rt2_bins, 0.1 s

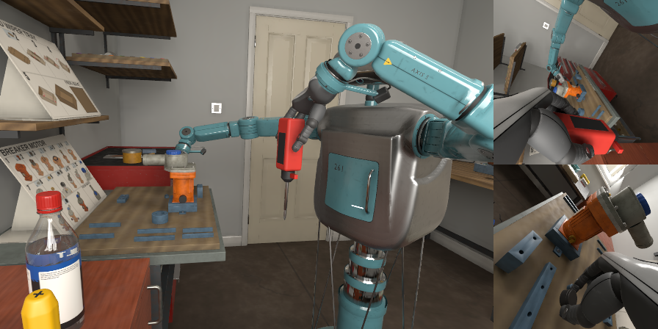R 540 -566 69, 20 -9 -98, 53 84 3, 12, tips 15 27 124, 15 65 126, 6 43 68. L 504 146 324, 39 -11 -91, 21 98 -3, 36, tips 16 -21 124, 21 -72 125, 5 -72 126. Base. Camera 892 628 392, -50 -85 -19, -87 50 3

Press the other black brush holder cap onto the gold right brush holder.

0 127 131 133 138 139 114 255 128 128 128 128 128 128 128 128 128 128 128 128 128 128 128 199 128 128 128 128 128 128 128 128 128 128 128 128
